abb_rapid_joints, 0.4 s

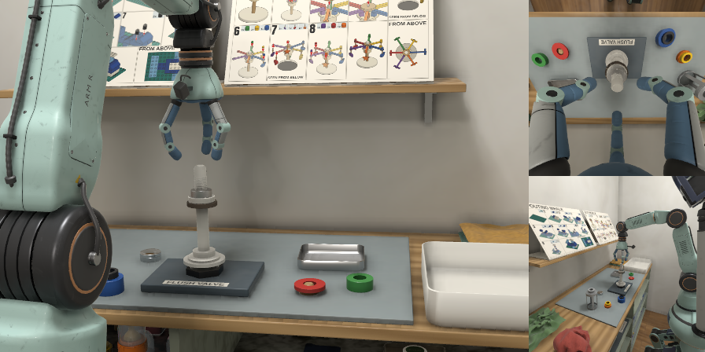R joints 0 4 91 0 75 -66, 438 2 260, 0 0 -100, 41 91 0, 66, tips 0 -41 146, 36 20 147, -36 21 146. Torso joints 171. Base. Camera -663 -463 450, 94 29 -20, 29 -96 -3
MoveAbsJ [-0.1,4.2,90.5,0.2,74.6,-65.8], vmax, fine, tool0;
g_MoveTo 66.3;
Set_thumb [0.0,-41.1,146.4];
Set_index [35.7,20.3,146.5];
Set_middle [-35.6,20.8,146.4];
Set_torso [170.8];
Set_base [0.0,0.0,0.0];

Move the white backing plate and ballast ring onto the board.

MoveAbsJ [-0.2,4.5,92.1,0.2,72.6,-65.7], vmax, fine, tool0;
g_MoveTo 57.9;
Set_thumb [0.0,-36.1,145.9];
Set_index [29.2,16.3,145.5];
Set_middle [-29.1,16.8,145.4];
Set_base [0.0,-0.1,0.0];
